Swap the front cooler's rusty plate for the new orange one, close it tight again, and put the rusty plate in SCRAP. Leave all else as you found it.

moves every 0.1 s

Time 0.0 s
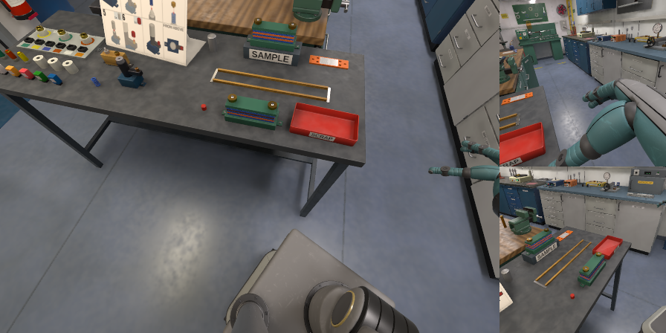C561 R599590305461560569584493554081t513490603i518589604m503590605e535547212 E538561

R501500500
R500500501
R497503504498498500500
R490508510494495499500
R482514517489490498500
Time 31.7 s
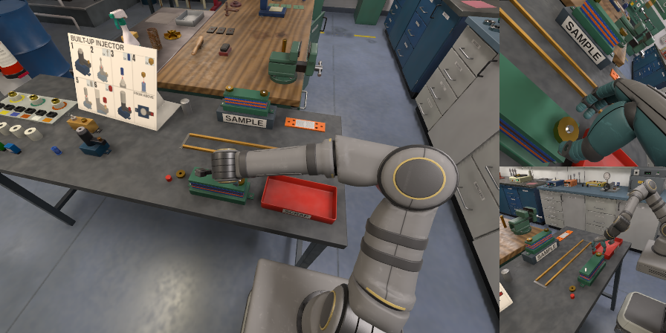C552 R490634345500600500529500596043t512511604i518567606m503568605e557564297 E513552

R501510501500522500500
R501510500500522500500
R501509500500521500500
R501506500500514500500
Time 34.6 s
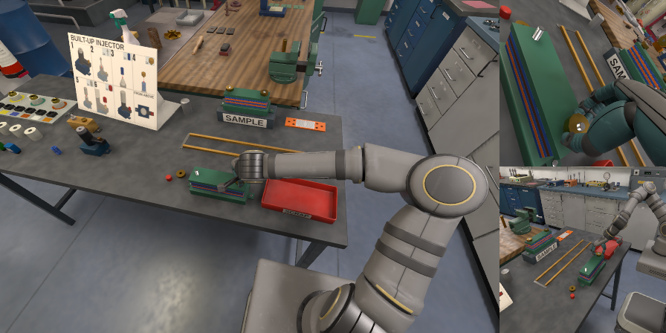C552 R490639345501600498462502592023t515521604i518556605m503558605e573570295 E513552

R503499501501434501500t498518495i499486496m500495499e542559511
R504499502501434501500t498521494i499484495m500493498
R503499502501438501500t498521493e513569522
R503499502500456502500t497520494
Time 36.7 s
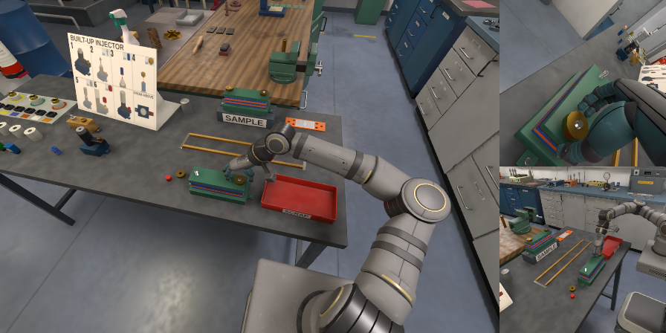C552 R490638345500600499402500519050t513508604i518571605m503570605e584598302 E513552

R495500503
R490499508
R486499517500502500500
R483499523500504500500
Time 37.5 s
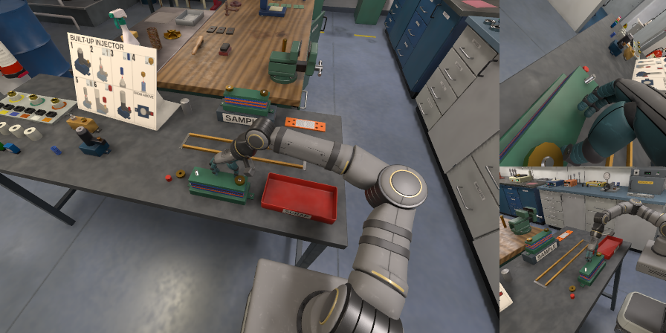C552 R478638349500600500404500527048t509510604i518571605m503570605e573594308 E513552

R506499471500506500500t504501500e515489488
R522500477500506500500
R532500494500506500500t504494501
R532500512500507500500t501491501
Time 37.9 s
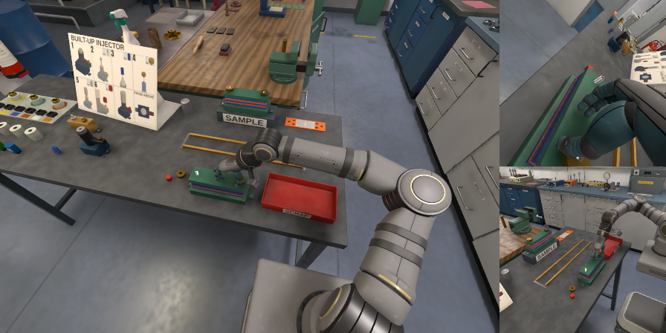C552 R483638343501600500405501533044t517514604i518571605m503570605e580591304 E513552

R519500527500506500500t497491500
R503500533500506500500t494494500
R484499526500506501500t493499500e480501514
R473499513500506500500t494504500e476497514
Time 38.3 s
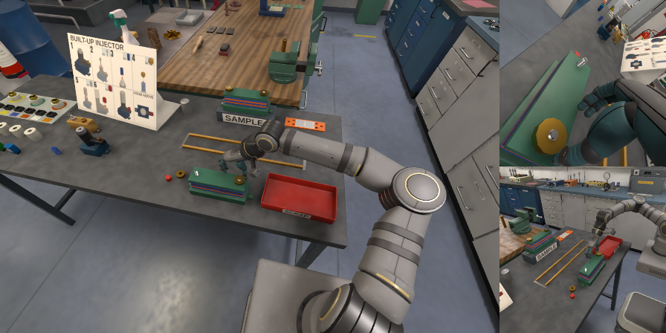C552 R484638353500600499409500541055t512502604i518571605m503570605e578591304 E513552

R473499493500506500500t497505500
R481499478500506500500t500505500
R499499471500506501500t504504500
R516500473500506501500t507500500
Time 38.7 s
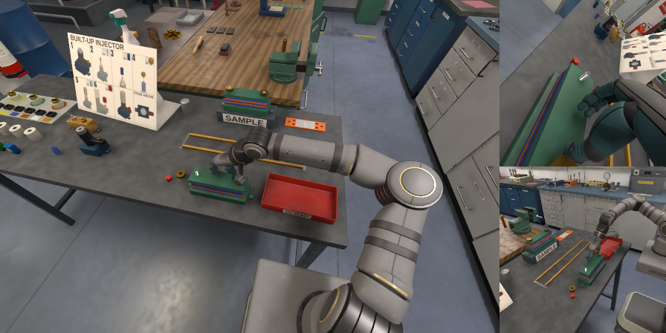C552 R479638347500600500412500547042t509516604i518571605m503570605e574587305 E513552

R529500487500506500500t507495501
R534501504500506500500t504490501
R526500522500507500500t498488501e511506495
R514500528500506500500t494491500
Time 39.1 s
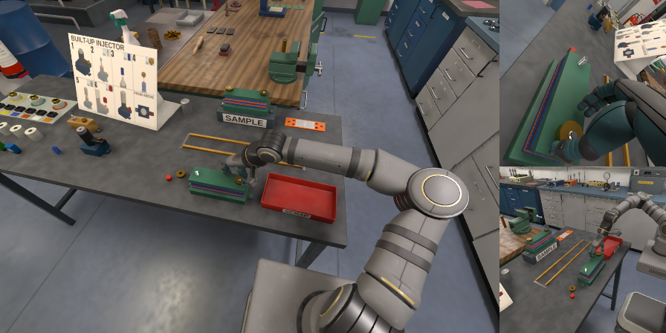C552 R487638348500600500415500553052t520506605i518571605m503570605e581585301 E513552

R508500510500504500500t492497500
R508500485t493503500
R508500476t497504500
Rt500504500
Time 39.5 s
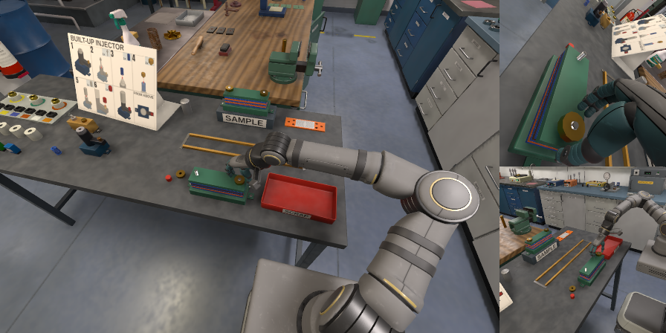C552 R490638346500600500417500556053t512505605i518571605m503570605e583584298 E513552

Rt501504500
hold
R501499500
R500499501
R497499505
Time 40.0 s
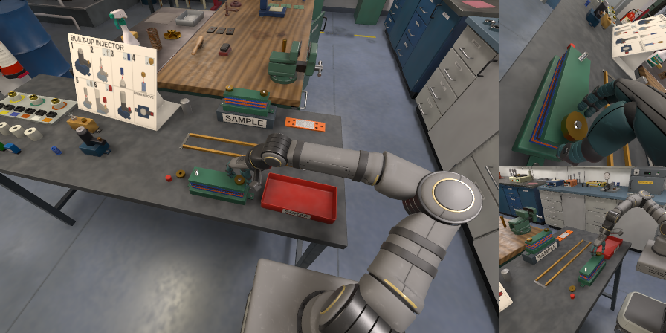C552 R490638345500600500417500556050t512508605i518571605m503570605e583584297 E513552

R493500511
R493500520
R493500527
R485499524e481508517
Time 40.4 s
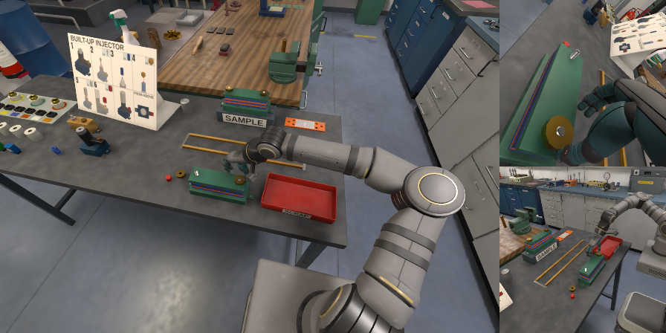C552 R488638353500600499417501556052t512505604i518571605m503570605e579585301 E513552

R474499514t501503500
R472499495
R477499479t503503500
R495499470
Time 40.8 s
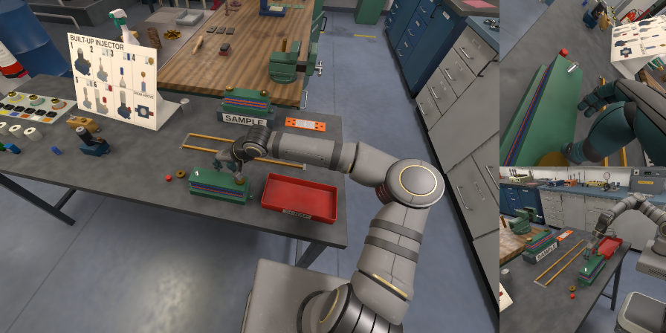C552 R479638351500600500417501555045t510512604i518571605m503570605e573585305 E513552

R511500470t505498500
R526500483t504495500e525500484
R532500499t502492500
R526500517t498491500
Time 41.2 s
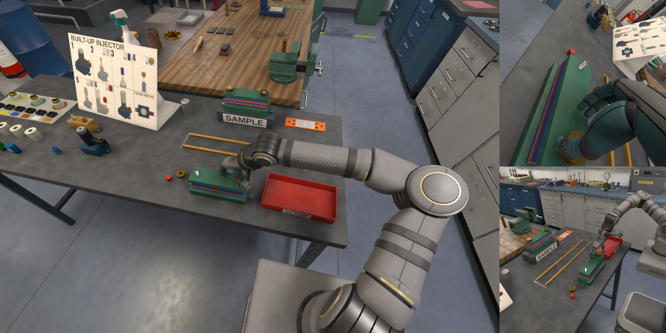C552 R486638346500600500417500556048t520510604i518571605m503570605e579583300 E513552

R514500528t494492500
R495500529t492497500
R479500521t492503500
R471500503t495505500
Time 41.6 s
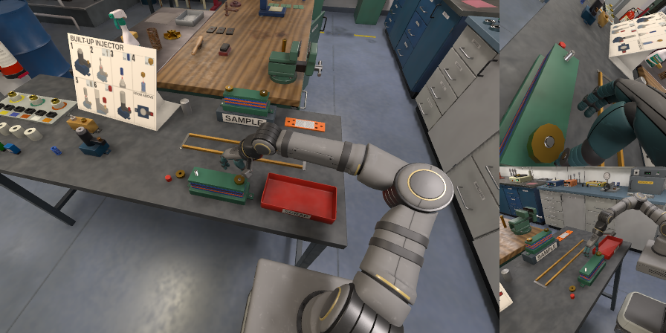C552 R484638354500600499417501555055t510502604i518571605m503570605e576586303 E513552

R473499486t499507501e484495507
R488499473t502505501
R504499468t507503501
R521500477t508498501
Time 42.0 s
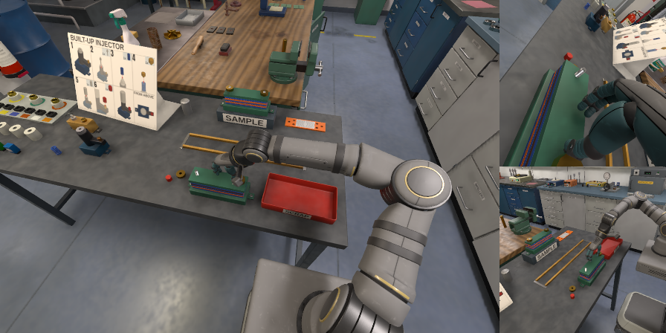C552 R480637347500600500417500555040t511517604i518571605m503570605e575583303 E513552

R532501491t507491501
R530501511t502489500
R520500525t497489500
R501500531t493494499e492512512
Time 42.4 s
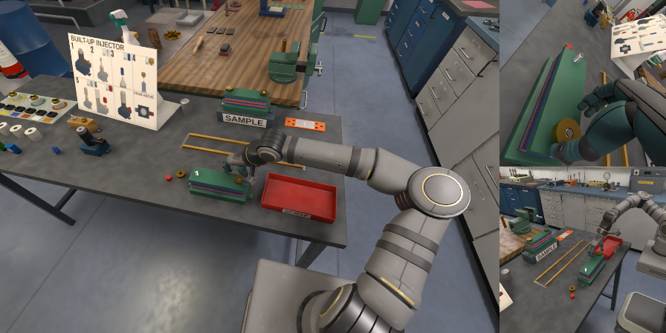C552 R488638350500600499417500556056t519501605i518571605m503570605e580584300 E513552

R484500526t492500499e480509518
R473500510t493505500
R471500492t497507500
R482499476t501506500
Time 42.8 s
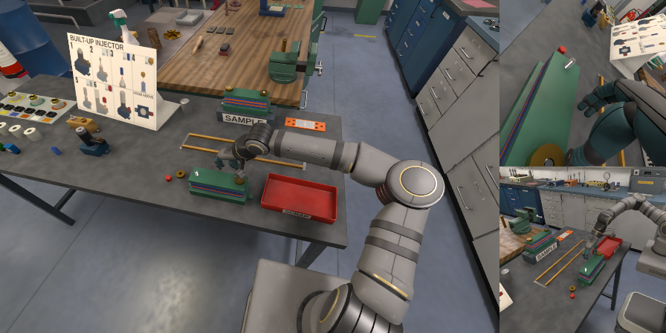C552 R480638353500600500417501555051t505507603i518571605m503570605e574586305 E513552

R497499468t506504501
R516500472t508500501e520494484
R530500484t508493501
R533501505t504490501
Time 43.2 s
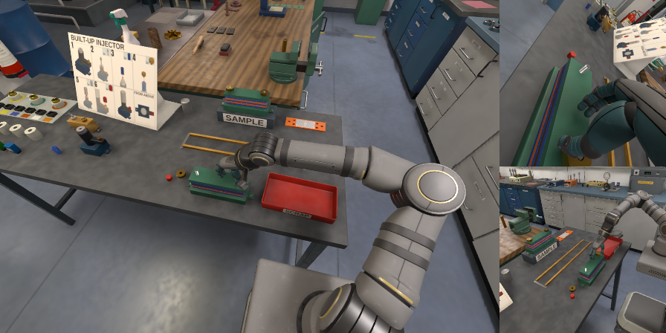C552 R485637345500600500417500556044t518514604i518571605m503570605e578583301 E513552

R525500521t499489500
R507500530t495493500
R490500529t492499500
R475500516t493504500e478504517
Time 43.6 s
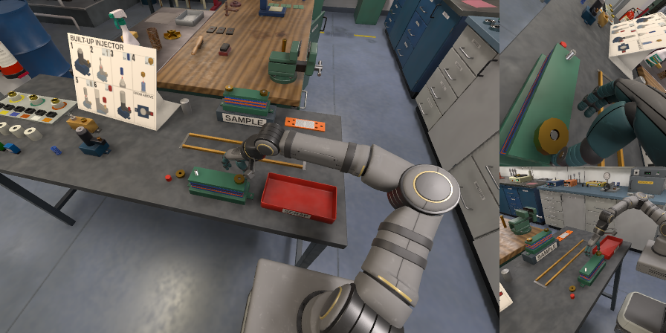C552 R486637354500600499417501556058t512500604i518571605m503570605e578585302 E513552

R470500499t496507500
R477499481t500507500
R491499470t504506501
R510499470t507502501
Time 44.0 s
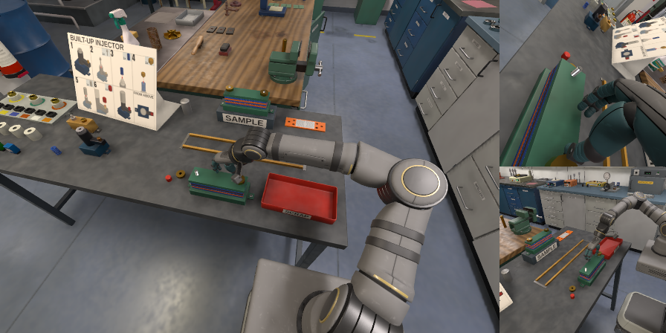C552 R479637348500600500417500555042t508515604i518571605m503570605e573584304 E513552

R525500479t508496501
R532501498t505491500e525506486
R530501515t500489500
R514500527t496492500
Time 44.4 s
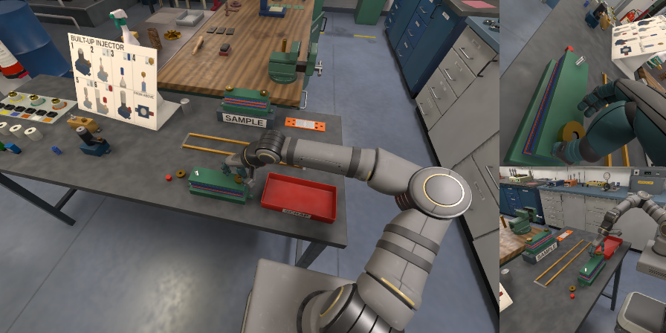C552 R487637347500600500417500556052t518506604i518571605m503570605e580584300 E513552

R496500530t495498500
R478500519t496501500
R471500505t498503500
R475499486t500504500e485494506
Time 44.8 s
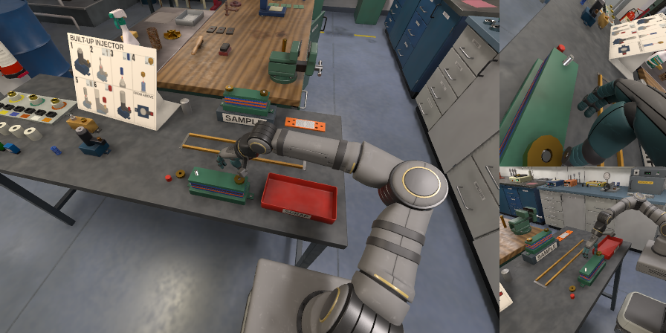C552 R481637354500600499417501555052t509506604i518571605m503570605e574585304 E513552

R485499473t503504500
R504499469
R521500475t504496501
R531500492t502495501
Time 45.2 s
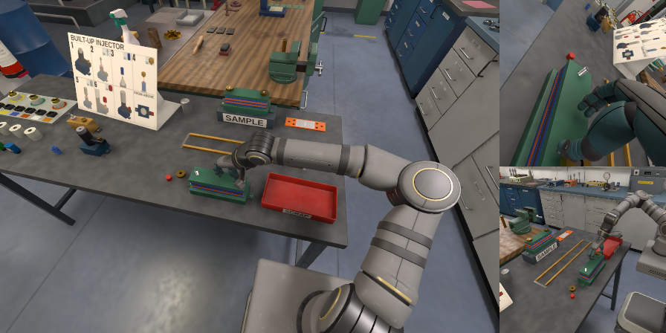C552 R483637345500600500417500555048t515510605i518571605m503570605e576582302 E513552

R531500510t499495500
R518499524e507513502
R503500530t496500500
R484500523t497503500
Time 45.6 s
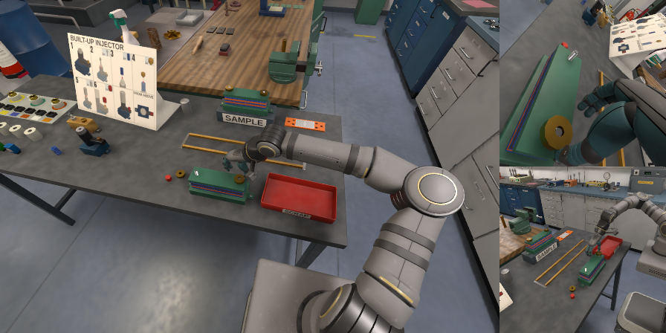C552 R487637353500600499417500555054t512504604i518571605m503570605e579586301 E513552

R473500511t499504500
R473499492t500504500
R481499477t502503500
R498499470t503501500e507490491
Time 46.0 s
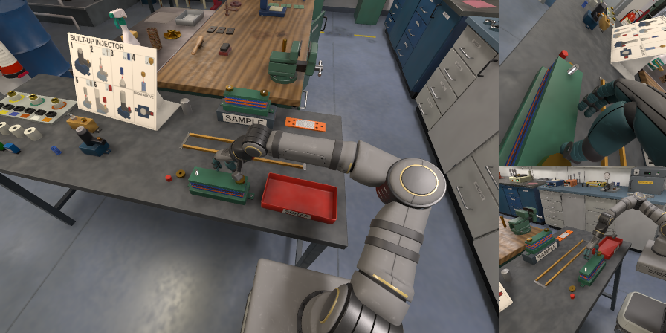C552 R479637350500600500417501555046t511512604i518571605m503570605e573584304 E513552

R515500471t503497500e520494485
R528500486t502495500
R533500503
R523499520t498496500
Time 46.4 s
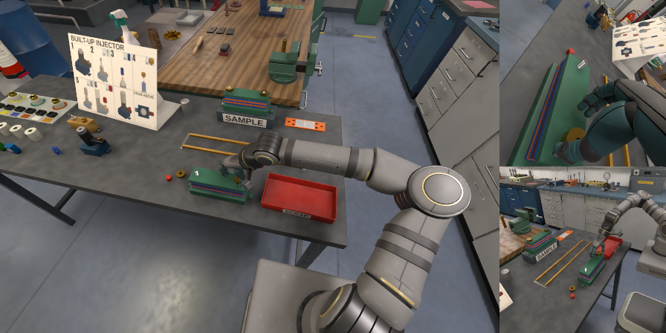C552 R486637346500600500417500556051t517507604i518571605m503570605e580583300 E513552

R512500526t496501500
R506500507t497511500i500495500m500498500
R507500483t500524498i500487499m500494500e511498490
R508499476t503534492i499480496m500489498
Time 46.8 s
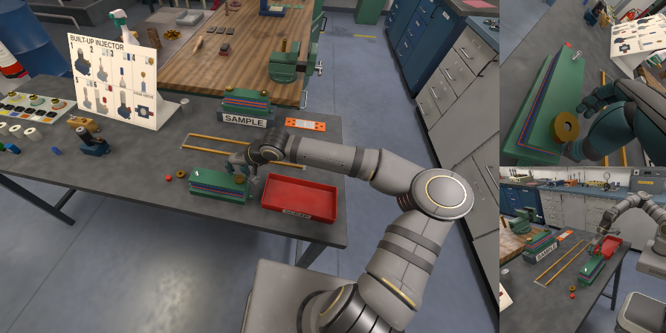C552 R490637347500600500417500555036t510516604i518562605m503567605e581584299 E513552

Rt502497500i500504500m500501500
R500499495t503489501
Rt503485501i501511501
Rt501493500i500504500
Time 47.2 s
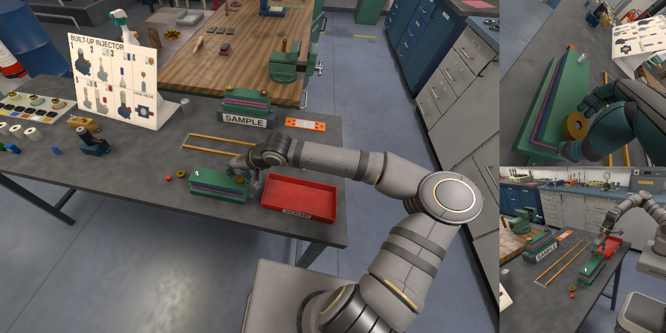C552 R490637345500600500417500555048t513509605i518570605m503569605e583584297 E513552

Rt500505500i500496500m500497500
Rt499514500i500489500m500491500
Rt499513500i500488500m500488500
Rt500502500i500499500m500499500
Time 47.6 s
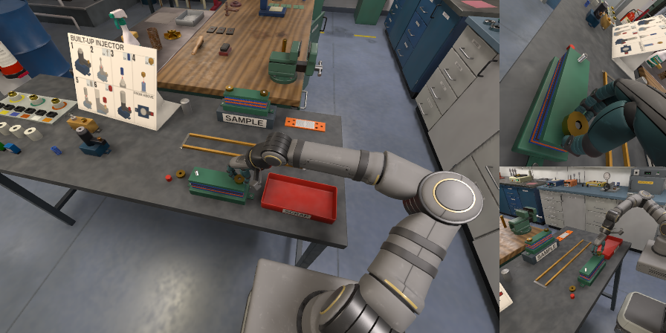C552 R490637345500600500417500556028t513519605i518560605m503560605e583584297 E513552

Rt500505499i500497500m500499500
Rt501510497i500494498m500499499
R501499500500499500500t501514497i500491498m500495499
R501497500500492500500t501513497i500492498m500495499
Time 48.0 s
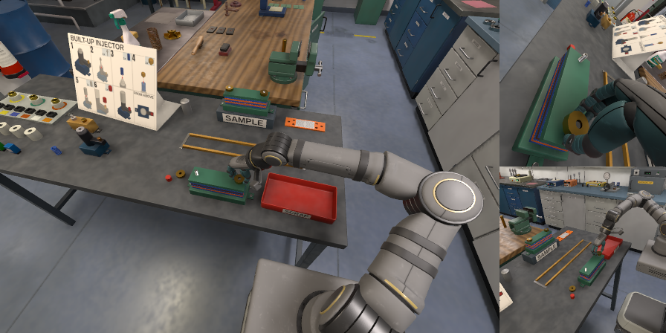C552 R490637345500600500417500555026t513521604i518559605m503559605e583584297 E513552

R500496500500486500500i499492498
R500496500500487501500i499491498
hold
hold
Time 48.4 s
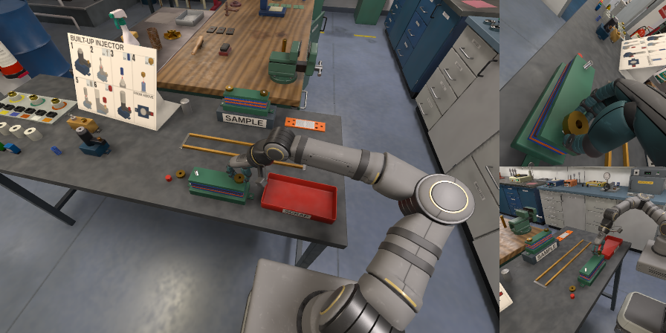C552 R490636345500600500410500543025t512521604i518559605m503558605e584588298 E513552

hold
hold
R500493500
R500484501
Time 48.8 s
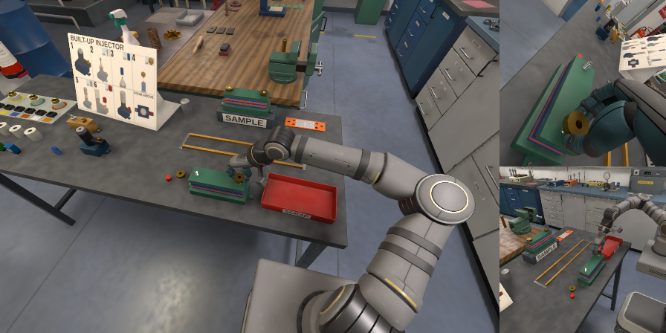C552 R490635345500600500410500543025t512521604i518559605m503558605e584588298 E513552

R496474504500502499500
R489470511500504499500
R476478522500507500500e472488515
R465490534500510500500e460492522
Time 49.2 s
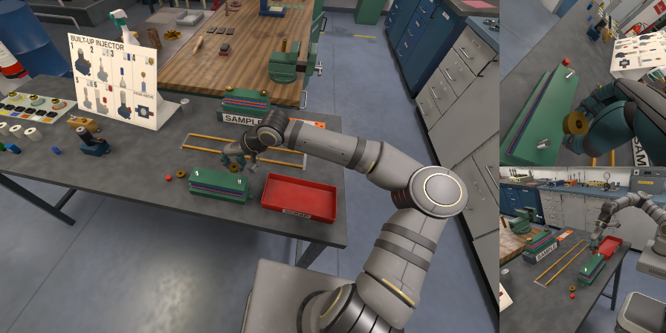C552 R487627349500600500412500547025t512521604i518559605m503558605e579584301 E513552

R457500542500513500500e450496526
R455503544501514500500e445499525
R454504544501514500500
R454504544501514501500
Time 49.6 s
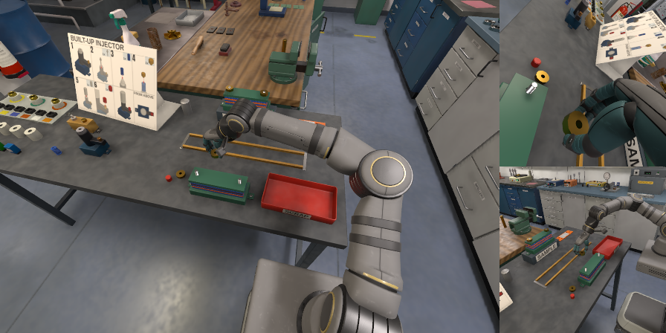C552 R469628365501600499422501562025t512521604i518559605m503558605e561584309 E513552

R454504545501514501500
R455506544501514501500
R461515539501514500500
R468528531501514500500
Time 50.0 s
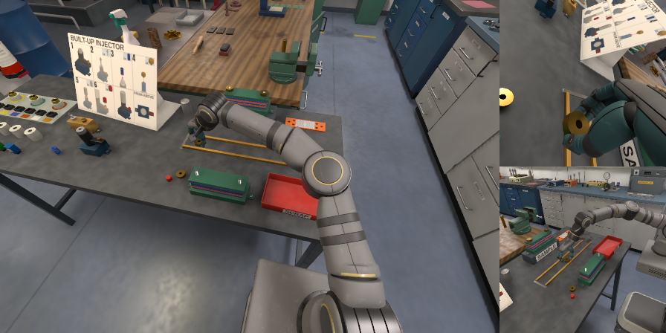C552 R455630379500600498431501573025t512521604i518559605m503558605e537588313 E513552

R481543519501514500500e466526501
R492554509502514500500e486523503
R499555503501512500500
R500548500501510500500
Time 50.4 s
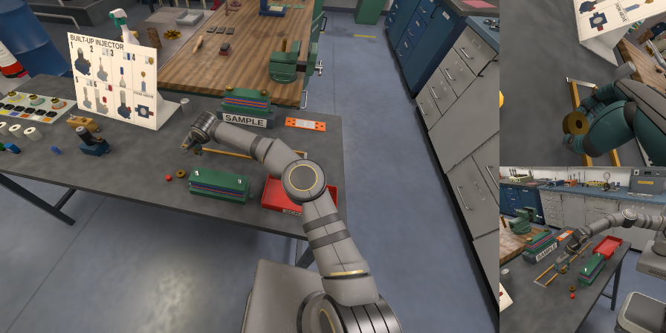C552 R450649384500600499446501584025t512521604i518559605m503558605e528596314 E513552

R501536500501507500500
R501524500501505500500
R501512500
hold
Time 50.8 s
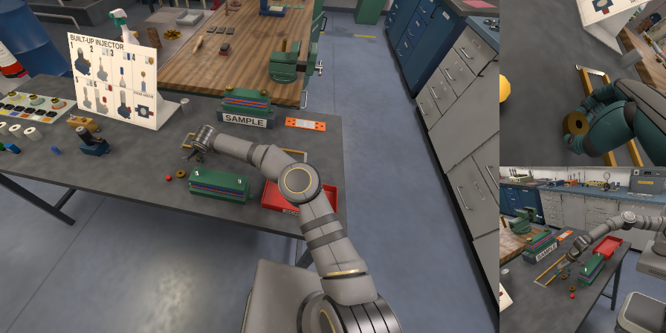C552 R450657384500600500451500587025t512521604i518559605m503558605e527599314 E513552

R501500499
hold
hold
Rt502510498i500494499m500498499
Rt501503500i500498500m500499500
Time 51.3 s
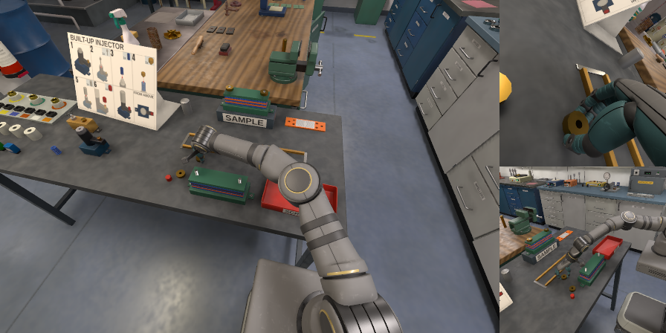C552 R450657384500600500451500587026t513521604i518560605m503558605e527599314 E513552

Rt500499500i500501500m500501500
Rt500499500i500501500m500501500
Rt500498500i500502500m500502500
Rt500498500i500502500m500503500
Rt500495500i500504500m500505500
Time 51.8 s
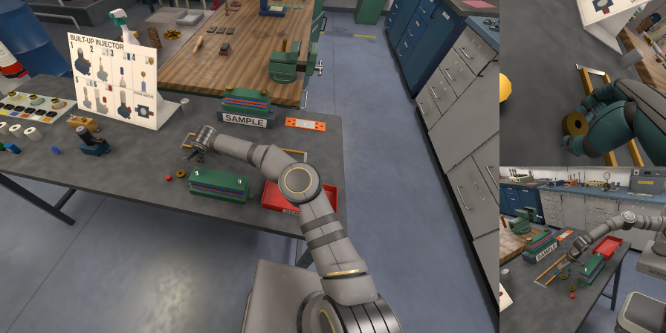C552 R450657384500600500451500587030t513518604i518562605m503560605e527599314 E513552

hold
hold
Rm501502500
hold
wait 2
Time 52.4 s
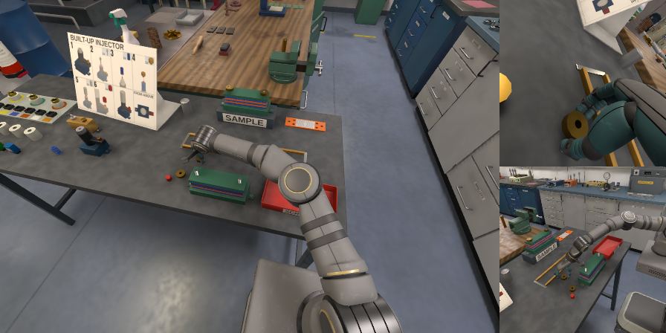C552 R450657384500600500451500587039t512514604i518565605m504566605e527599314 E513552

R501489500500503500500t500497500i500503500m500502500
R501477500500507500500t500491500i500508500m500508500
R501460500500512500500t500486500i500513500m500513500
R501447500500515500500t500488500i500512500m500512500
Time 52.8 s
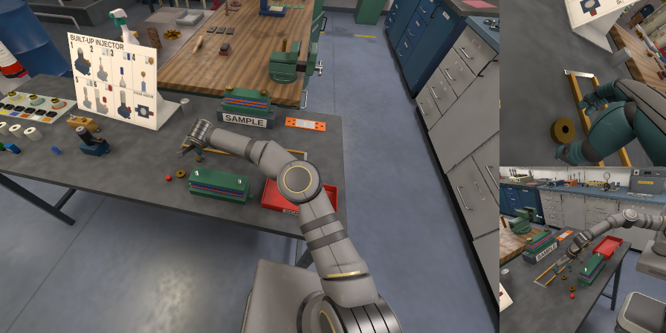C552 R450648384500600500459500591059t512504605i518575606m504575605e526596313 E513552

R501438500500517500500
R502436497500518500500e483480488
R508444488500518500500
R516457476500519500500
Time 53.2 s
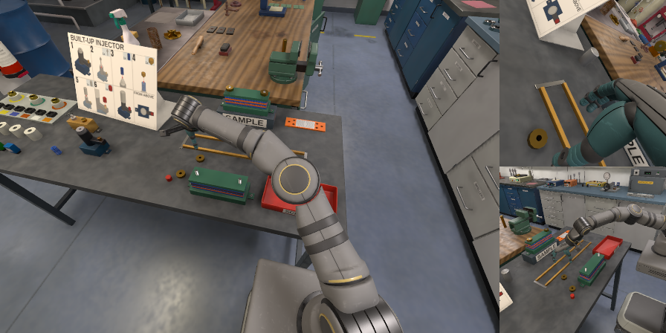C552 R452628381500600500480500598069t512499604i518580605m504580605e522588309 E513552

R525476463500519500500
R533492452500519500500
R537503446499519500500e541463486
R539508444499519500500
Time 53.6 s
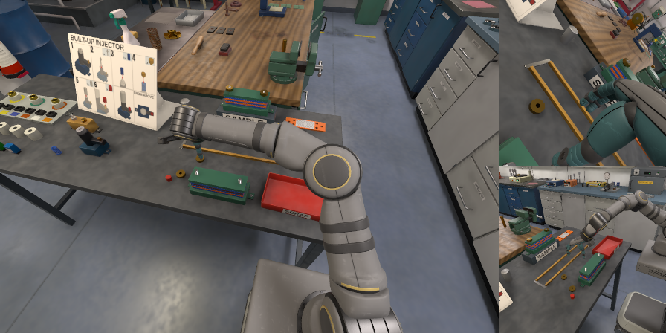C552 R462624365499600500503500600069t512499604i518580605m504580605e534573305 E513552

R537513446499519500500
R534519451499518499500
R524531467499512499500
R513540483e502504504
